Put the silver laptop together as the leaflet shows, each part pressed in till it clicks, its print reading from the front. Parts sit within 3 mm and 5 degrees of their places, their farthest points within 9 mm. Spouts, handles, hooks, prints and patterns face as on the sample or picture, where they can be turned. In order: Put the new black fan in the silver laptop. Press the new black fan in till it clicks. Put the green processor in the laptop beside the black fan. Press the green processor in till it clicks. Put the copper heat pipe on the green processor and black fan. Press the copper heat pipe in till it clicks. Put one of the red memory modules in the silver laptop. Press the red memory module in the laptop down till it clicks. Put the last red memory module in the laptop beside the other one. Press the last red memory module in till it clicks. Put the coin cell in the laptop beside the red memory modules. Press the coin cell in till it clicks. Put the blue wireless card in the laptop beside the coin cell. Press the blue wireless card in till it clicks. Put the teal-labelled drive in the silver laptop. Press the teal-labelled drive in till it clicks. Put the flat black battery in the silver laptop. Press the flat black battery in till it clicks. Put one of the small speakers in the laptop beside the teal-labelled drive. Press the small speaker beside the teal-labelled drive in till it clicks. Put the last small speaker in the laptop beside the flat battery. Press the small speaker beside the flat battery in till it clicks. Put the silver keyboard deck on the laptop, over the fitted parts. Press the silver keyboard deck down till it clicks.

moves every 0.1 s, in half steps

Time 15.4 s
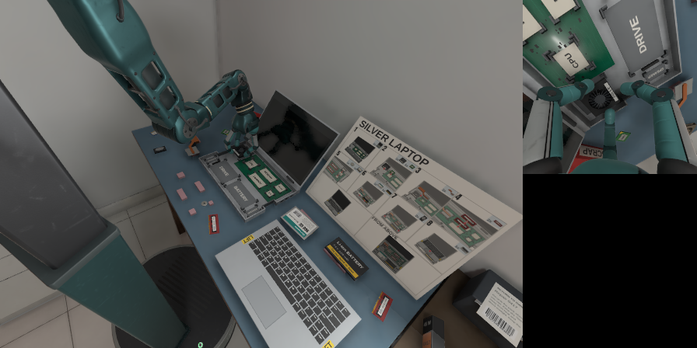C546 R494645425479597492410484541050t500464653i523514651m468519653e459586379

R501504498m510497497
Rm510497498
Rm510497498
Rm510497498
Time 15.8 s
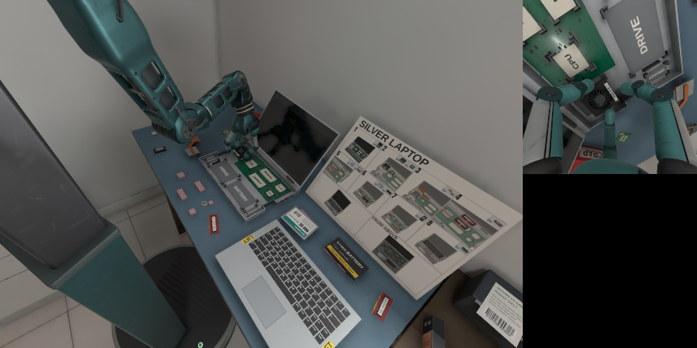C546 R494645425479597492410484541050t500464653i523514651m468519652e459586379

Rm510497498
Rm510497498
Rt500505499m508498498
Rt500502500m503499500
Rt500499500m499500500
Rt500499500i501501500m499501500
